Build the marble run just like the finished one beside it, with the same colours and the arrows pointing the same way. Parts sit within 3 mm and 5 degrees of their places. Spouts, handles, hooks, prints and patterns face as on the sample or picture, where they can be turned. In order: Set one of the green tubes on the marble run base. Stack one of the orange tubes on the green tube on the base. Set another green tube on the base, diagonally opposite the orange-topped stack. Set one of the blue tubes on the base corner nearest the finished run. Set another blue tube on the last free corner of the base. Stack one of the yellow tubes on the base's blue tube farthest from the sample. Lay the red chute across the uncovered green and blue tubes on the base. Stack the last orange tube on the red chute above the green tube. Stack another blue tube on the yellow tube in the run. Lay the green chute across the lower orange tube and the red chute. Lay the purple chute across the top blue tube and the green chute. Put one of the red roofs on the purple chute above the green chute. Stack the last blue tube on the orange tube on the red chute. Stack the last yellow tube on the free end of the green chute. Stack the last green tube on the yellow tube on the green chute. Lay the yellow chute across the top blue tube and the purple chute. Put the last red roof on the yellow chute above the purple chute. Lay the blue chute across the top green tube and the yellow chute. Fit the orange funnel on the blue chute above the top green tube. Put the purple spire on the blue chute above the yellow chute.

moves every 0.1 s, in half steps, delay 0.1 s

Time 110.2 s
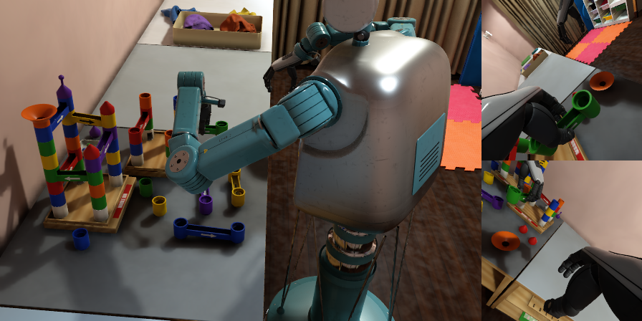C534 R546691640500600500401500515057t515511624i521582626m504583626e641640650 L481695580500600499489499401020t515471624i521436626m504436625e482671489

L408446496500498500500
L405458476500494500500
L404470461502494501500
L413482452500496503500
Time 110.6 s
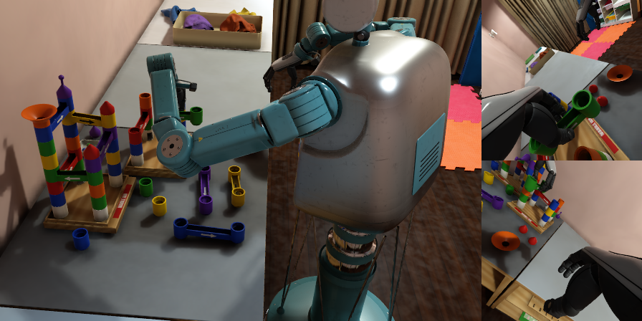C534 R546691640500600500401500515057t515511624i521582626m504583626e641640650 L462684578500600499491499400020t515471624i521436626m504436625e477662492

L428494456
L448504466500498500500
L467512478
L481512488
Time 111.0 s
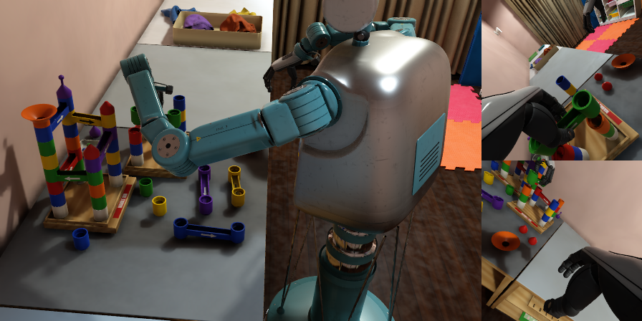C534 R546691640500600500401500515057t515511624i521582626m504583626e641640650 L448683570500600500492500400020t515471624i521436626m504436625e475659487

L494508495499500502500
hold
hold
L500500500
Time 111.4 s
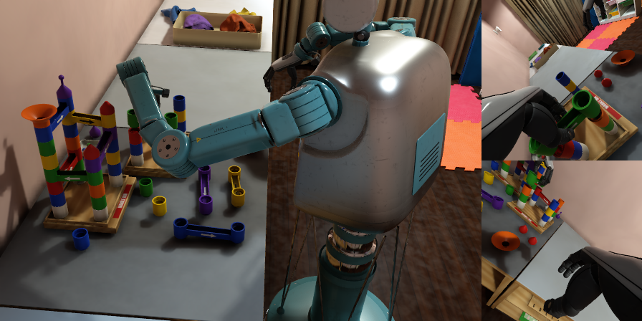C534 R546691640500600500401500515057t515511624i521582626m504583626e641640650 L446685569499600499492499400020t515471624i521436626m504436625e475659487

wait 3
L499504502500498497500
L497508500
L497512500500498497500
L499514502
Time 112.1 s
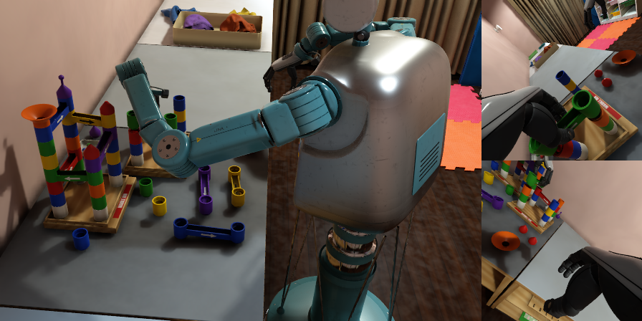C534 R546691640500600500401500515057t515511624i521582626m504583626e641640650 L446686569501600499493499400020t515471624i521436626m504436625e475659487

L502516501
L500518500
L500512500
hold
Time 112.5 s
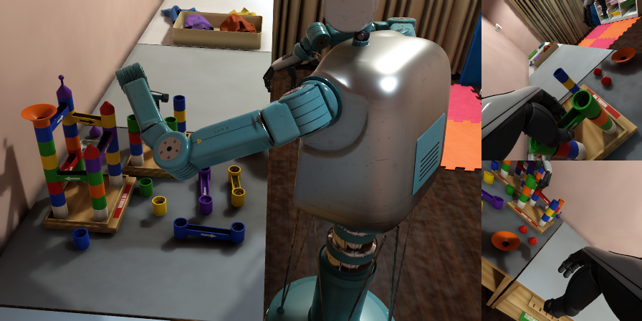C534 R546691640500600500401500515057t515511624i521582626m504583626e641640650 L446689569501600499493499400020t516471624i521436626m504436625e475661487

hold
L500504500t502488497i499508497m500505498
L500506500t503478493i499515495m500508497
L500510500t504468487i499521491m500511495
L500514500
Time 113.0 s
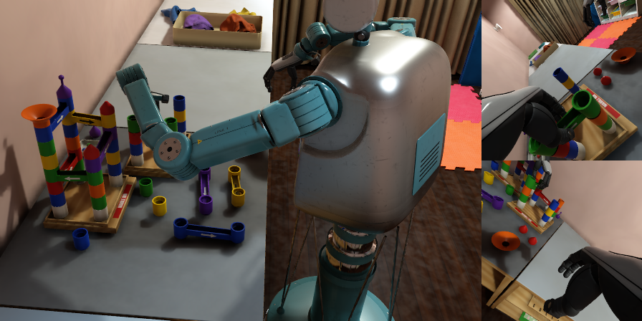C534 R546691640500600500401500515057t515511624i521582626m504583626e641640650 L446690569501600499493499400018t516471624i521437625m504437625e476661487

L500514500t504468486i499521491m500511495
L500520497m500511496
L501526496
L501532496
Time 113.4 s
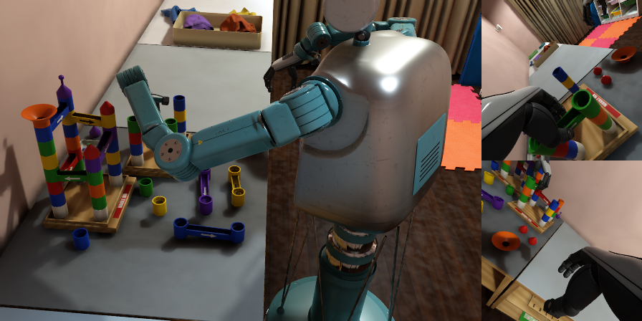C534 R546691640500600500401500515057t515511624i521582626m504583626e641640650 L446691569501600500494500400017t516470624i522438625m504437624e476662487

hold
L501532496
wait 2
L501516498t501483495i499510497m501505498
L500504500t500501500i500501500m500501500
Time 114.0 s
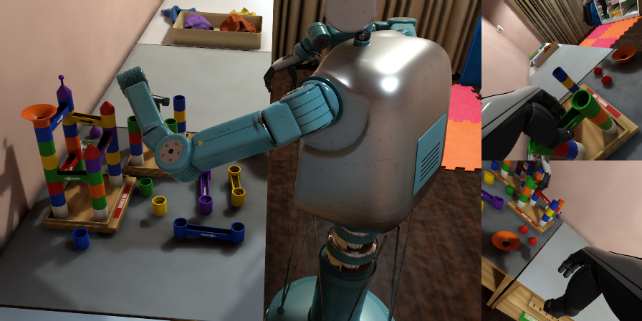C534 R546691640500600500401500515057t515511624i521582626m504583626e641640650 L446691569501600501494501400017t516470624i522438625m504438624e476662486

L499502502i500499500m500499500
L500502500t500501500i500498500m500498500
Lt500501500i500498500m500497500
Lt500502500i500497500m500497500
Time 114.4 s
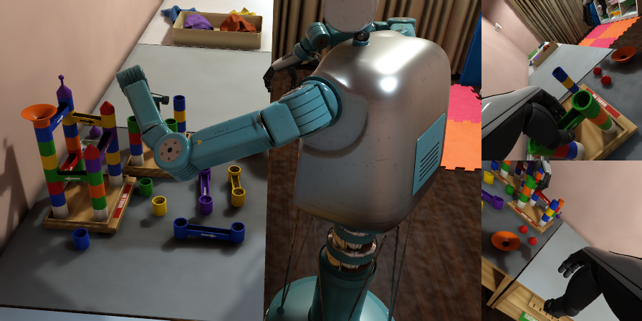C534 R546691640500600500401500515057t515511624i521582626m504583626e641640650 L446691569501600499493499400022t515473624i522436625m504436624e476661487

Lt500508500i500491500m500492500
L500496500t500510500i500489500m500489500
L500480500t500508500
L501458498i500495500m500495500
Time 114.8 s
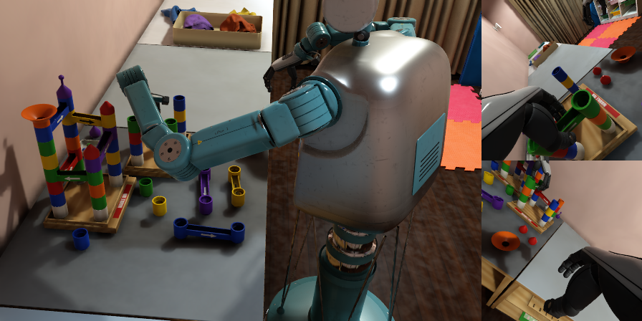C534 R546691640500600500401500515057t515511624i521582626m504583626e641640650 L446691569501600499493499400036t515479624i522428625m504428624e476661487

L512440491501494498500m500498501
L525432484500486500500
L540446473500476500500
L551466468500468500500
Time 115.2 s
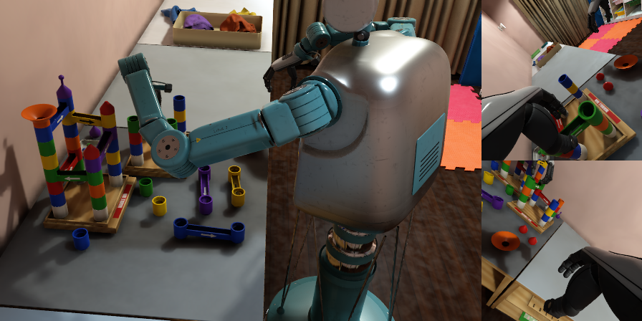C534 R546691640500600500401500515057t515511624i521582626m504583626e641640650 L449680567502600499498499400045t515484624i522424625m504423625e474658485

L555482466500462500500
L556490469500462500500
L553498472500462497500
L551502476500462497500
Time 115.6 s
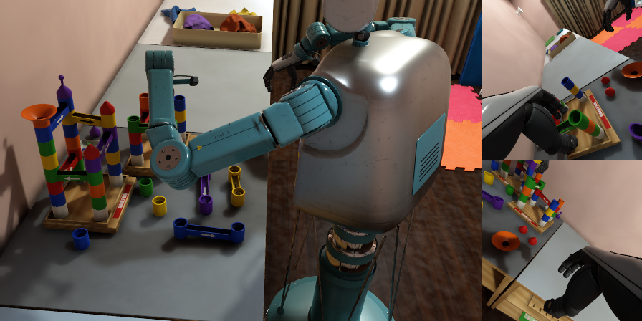C534 R546691640500600500401500515057t515511624i521582626m504583626e641640650 L460674560501600500524500403045t515484624i522423625m504423625e476659475

L548504479500462500500
L548508483500462500500
L548514489501462498500
L545520494500462500500
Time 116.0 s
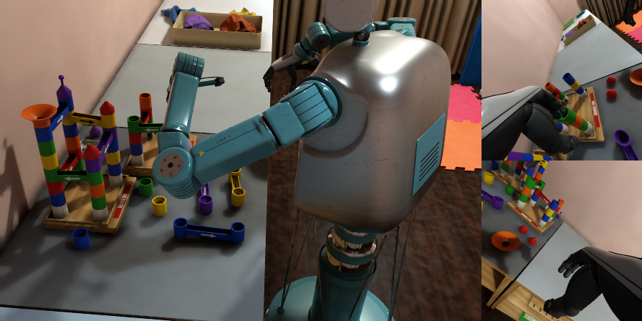C534 R546691640500600500401500515057t515511624i521582626m504583626e641640650 L470675556501600500550500413045t515484624i522423625m504423625e477661471

L544526495498462499500
L538528496498462499500e508520526
L534532495500462500500
L529538492500460500500e508518519
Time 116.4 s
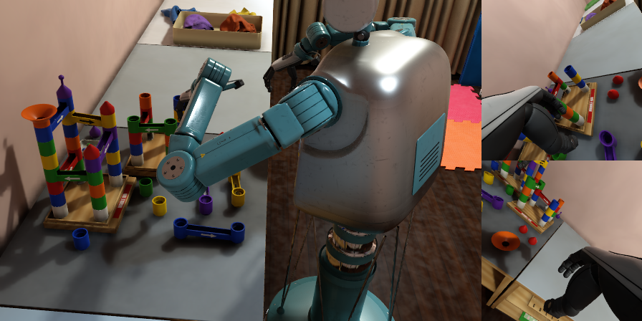C534 R546691640500600500401500515057t515511624i521582626m504583626e641640650 L479680554501600500572499430045t515484624i522423625m504423625e479666475

L525540484498460499500e504510511
L518538476498462499500e500504503
L514538471500462500500e501500496
L511538468500462500500e490484493
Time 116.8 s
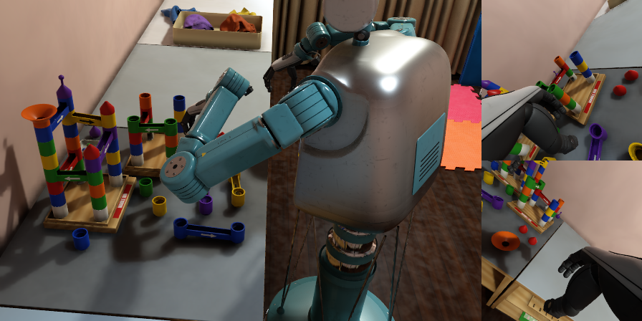C534 R546691640500600500401500515057t515511624i521582626m504583626e641640650 L485688551501600501589499454045t515484624i522423625m504423625e481669477

L510540467500462500500e478460493
L505542466497462500500e471448496
L502548467498462499500e476454502
L503554470500462500500e484468508
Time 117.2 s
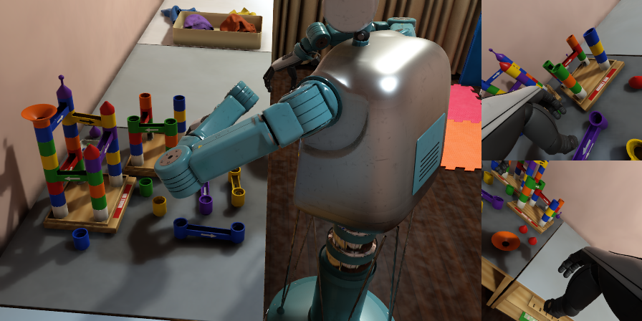C534 R546691640500600500401500515057t515511624i521582626m504583626e641640650 L487697544500600501598500480045t515484624i522423625m504423625e477662476

L502554477500466500500e492488511
L502548484498474499500e499502512
L502540491498482499500e504510508
L502530497500488500500
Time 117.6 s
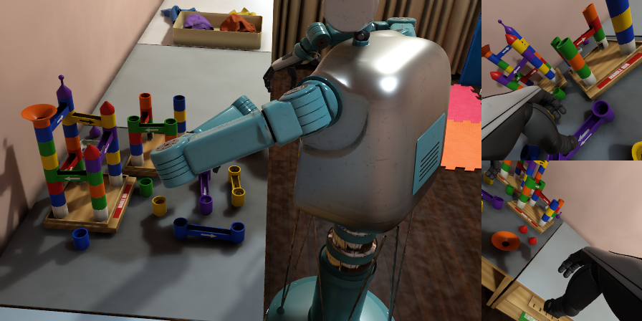C534 R546691640500600500401500515057t515511624i521582626m504583626e641640650 L487708539500600500600500504045t515484624i522423625m504423625e475659477

L500518500
L500510500
L500504500
hold
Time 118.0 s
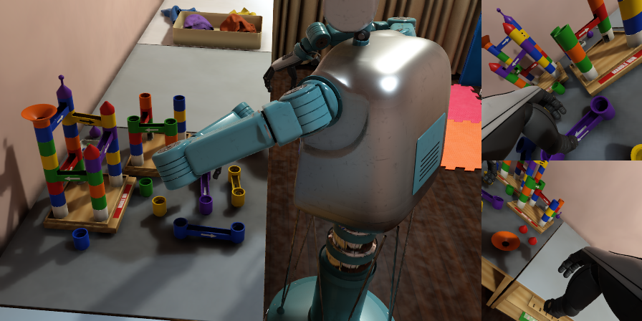C534 R546691640500600500401500515057t515511624i521582626m504583626e641640650 L487712539500600500600500509045t515484624i522423625m504423625e476661478

hold
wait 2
L500514500t500495501i500504501m500505500
L500528500
L500534500t500495500i500505500m500505500
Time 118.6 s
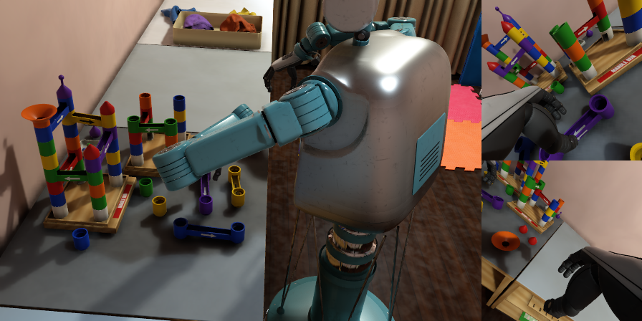C534 R546691640500600500401500515057t515511624i521582626m504583626e641640650 L487714539500600500600500509041t515482624i522425626m504425625e476661478

L500534500t500495500i500506500m500505500
L502532501t500495500i500506500m500505500
L502526501t500496500i500506500m500505500
L500520500t500495500i500506500m500505500
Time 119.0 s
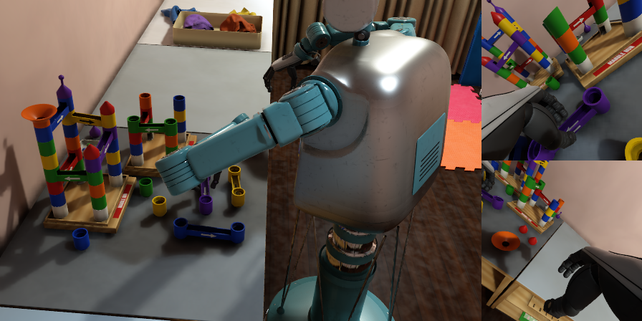C534 R546691640500600500401500515057t515511624i521582626m504583626e641640650 L487720539500600500600500509030t515476625i522431626m504431625e478664477

L500516500t500495500i500506500m500505500
L500510500t500495500i500506500m500505500
Lt499500500i499501500m500506500
L500502500t500496499i499504499m500501500
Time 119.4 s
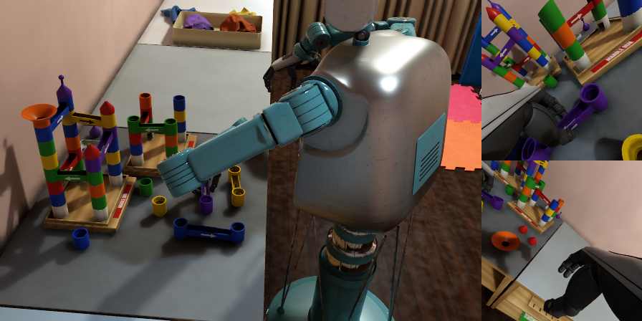C534 R546691640500600500401500515057t515511624i521582626m504583626e641640650 L487724539500600500600500509021t515473625i522437626m504436626e479665477

Lt500491498i499505498m500501499
Lt501488497i500507498
Li500506498
Lt501488497i500508498m501503499
L500488500m501504499
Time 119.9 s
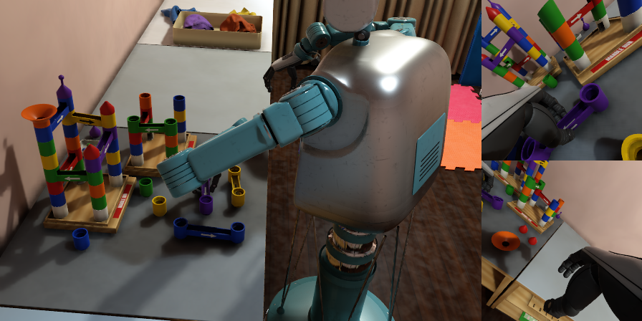C534 R546691640500600500401500515057t515511624i521582626m504583626e641640650 L487724539500600500600500509020t515472625i521438626m504437626e479665477

L500468500e489484504
L498442506e484474511
L496422515e478460523
L494410531e467432548
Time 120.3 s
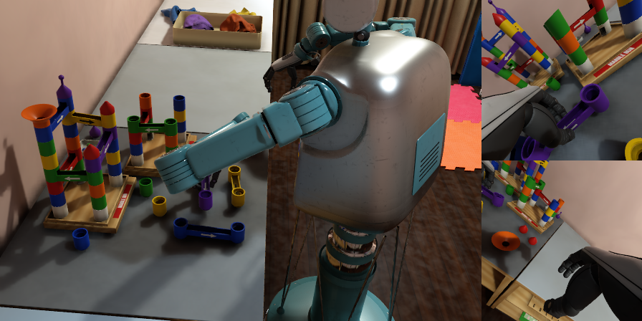C534 R546691640500600500401500515057t515511624i521582626m504583626e641640650 L487717539500600500600500509019t515472625i521438626m504437626e477663478

L492408547e465412566
L490410557498504499500e473404570
L486414565498508499500e482400564
L481418568500510500500e490396557
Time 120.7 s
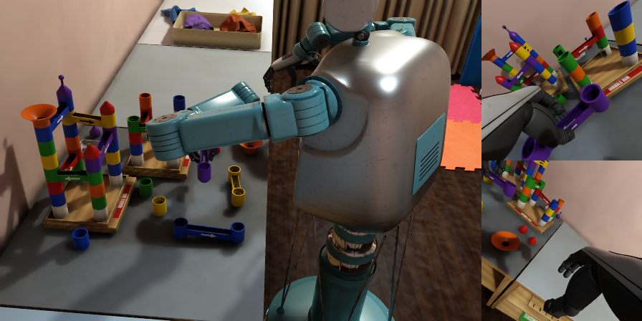C534 R546691640500600500401500515057t515511624i521582626m504583626e641640650 L486698548500600500600500508019t515472625i521438626m504437626e470646490

L473424572500512500500e498392549
L464434575500512500500e504398538
L450442577500510500500e510418533
L440454577500508500500e512452531
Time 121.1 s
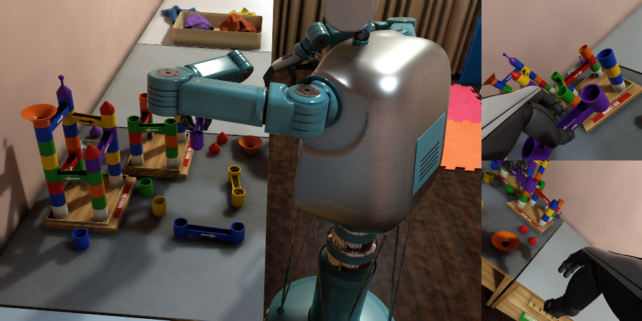C534 R546691640500600500401500515057t515511624i521582626m504583626e641640650 L480683563500600500600500500019t515472625i521438626m504437626e470624501

L434464578500508500500e510478530
L436474572502506501500e510492533
L444484561502504501500e510498533
L458494546502504501500e510500527
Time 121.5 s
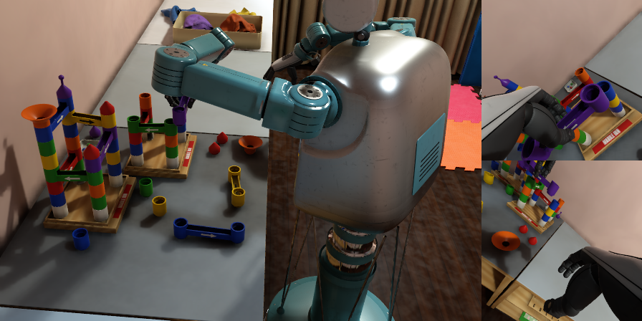C534 R546691640500600500401500515057t515511624i521582626m504583626e641640650 L467675579501600499600499495019t515472625i521438626m504437626e472617508

L473506530e506508519
L485510516t502489497
L492508507
L499504502
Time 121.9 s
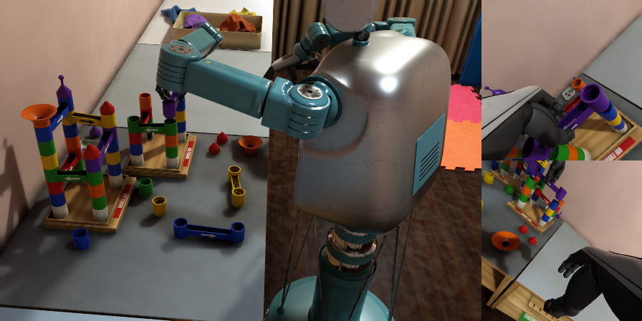C534 R546691640500600500401500515057t515511624i521582626m504583626e641640650 L461675586501600499600499493019t515472625i521438626m504437626e474618513

hold
hold
hold
hold
hold
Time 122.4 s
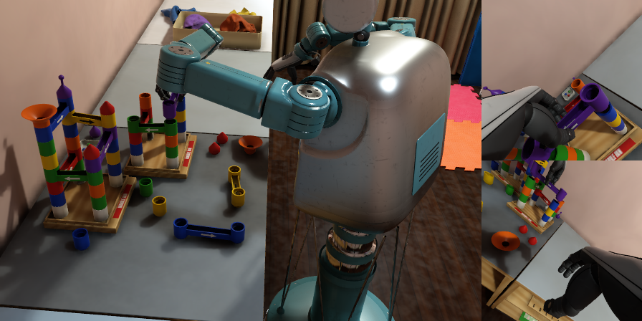C534 R546691640500600500401500515057t515511624i521582626m504583626e641640650 L461675586500600500600500493019t516472624i521438626m504437626e474618513

L500502500500498500500
L500504500500496500500
L500510500
L501514498
L501518498
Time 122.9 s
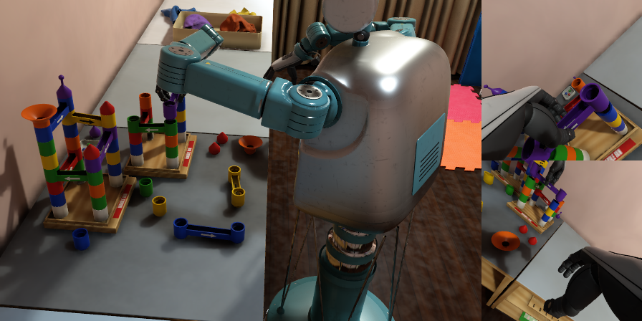C534 R546691640500600500401500515057t515511624i521582626m504583626e641640650 L460676586500600500600500495019t516472624i521438626m504437626e474619513

L500518500
hold
hold
hold
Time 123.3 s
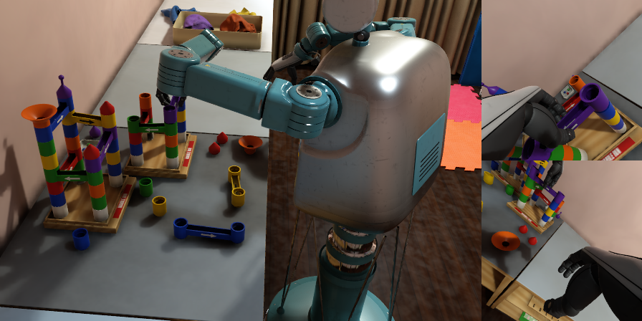C534 R546691640500600500401500515057t515511624i521582626m504583626e641640650 L461679586500600500600500495019t516472624i521438626m504437626e474621513

L500502500t502486497i499509497m500505498
L500506500t503476492i499516494m500508496
L500508500t504466486i499522490m500512494
L500510500t504466486i499522491m500511495
L501516498500498500500t504466486
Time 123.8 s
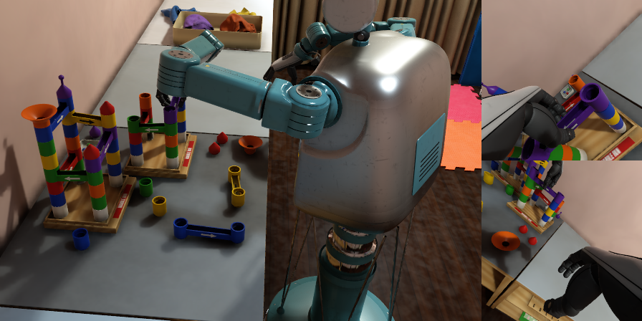C534 R546691640500600500401500515057t515511624i521582626m504583626e641640650 L461680586500600500600500495018t516471624i522439626m504438625e474621513

L501520498
L503526500
L503532500
L503532500498502499500
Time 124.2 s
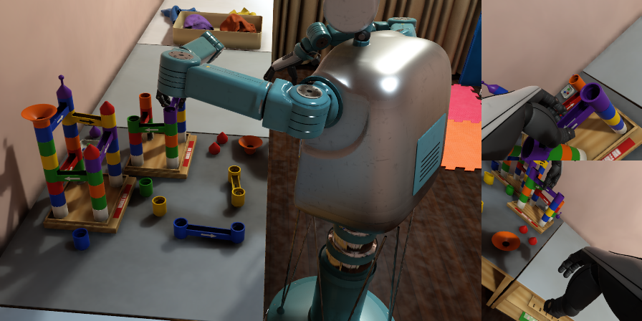C534 R546691640500600500401500515057t515511624i521582626m504583626e641640650 L461681586499600501600501496017t516471624i524439625m504438625e474622513

L501532498
hold
hold
L501516498t501482494i497511496m500505498
L500502500t500499500i500501500m500501500
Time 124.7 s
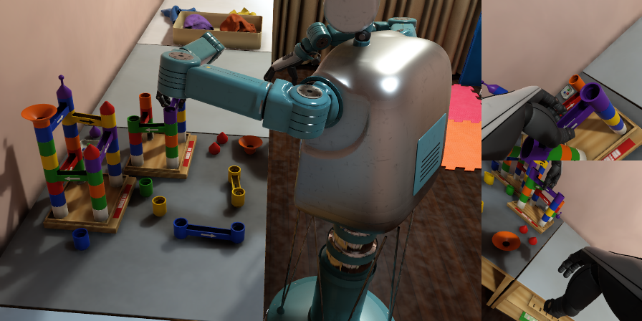C534 R546691640500600500401500515057t515511624i521582626m504583626e641640650 L461681586499600501600501495017t516471624i524439625m504438624e473622513

L499502502t500501500i500499500m500499500
L500502500t500501500i501499500m500499500
Lt500501500i501498500m500498500
Lt500502500i501498500m500497500
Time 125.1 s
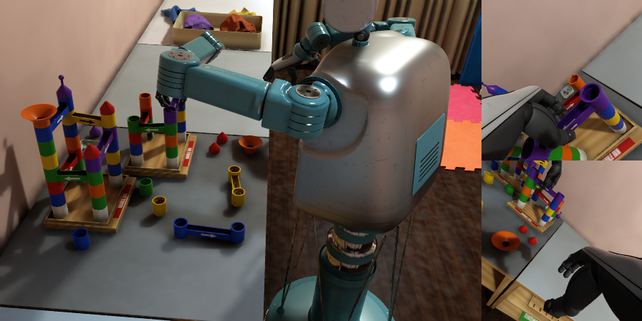C534 R546691640500600500401500515057t515511624i521582626m504583626e641640650 L461681586500600500600500495022t516474625i524437626m504436625e473622513

Lt500507500i500490500m500491500
L500496500t500512499i498485499m500486500
L500476500t499514500i498483500m500484501e501482498
L503454500i497489500e502470497
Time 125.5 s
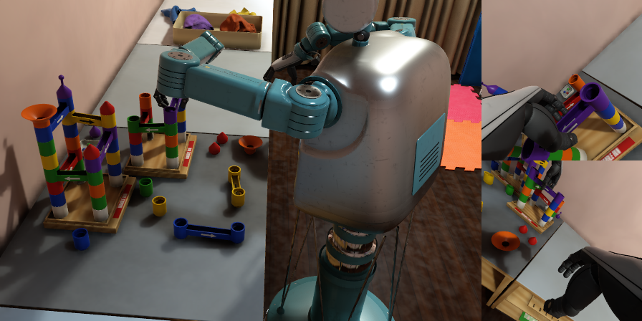C534 R546691640500600500401500515057t515511624i521582626m504583626e641640650 L461680586500600500600500495042t516482624i524425625m504425625e473622513

L523442500500502500500t500505500e504466498
L550444500500506500500t500501500e506468502
L580470503500514500500e507480508
L598504503500524500500e506498515
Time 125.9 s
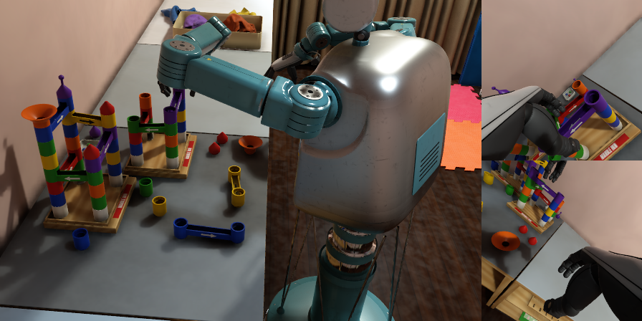C534 R546691640500600500401500515057t515511624i521582626m504583626e641640650 L468669586500600500600501492057t515489624i521417626m504417626e474615513

L594540508498530499500e506516519
L579566514498534499500e504530521
L556588522498536499500e503542520
L535602524500534500500e500552513
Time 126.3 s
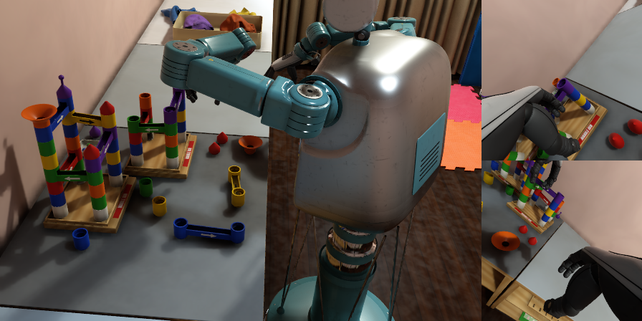C534 R546691640500600500401500515057t515511624i521582626m504583626e641640650 L486678588499600500595500470057t515489625i521417626m504417626e476618517

L517606528501532498500e503556512
L510604527501528498500e506556512
L508592523500522500500
L508574519500516500500
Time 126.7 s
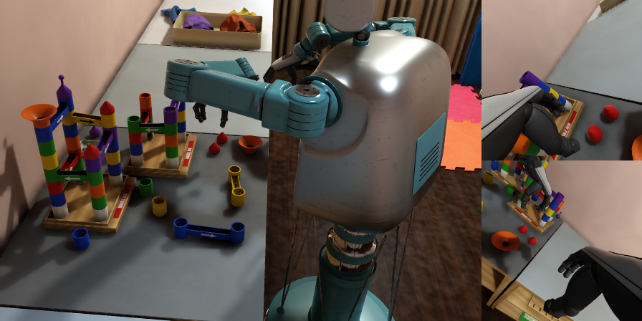C534 R546691640500600500401500515057t515511624i521582626m504583626e641640650 L490700594500600500586500449057t515489625i521417626m504417626e476629520

L506552512
L504534505
L502520501
hold
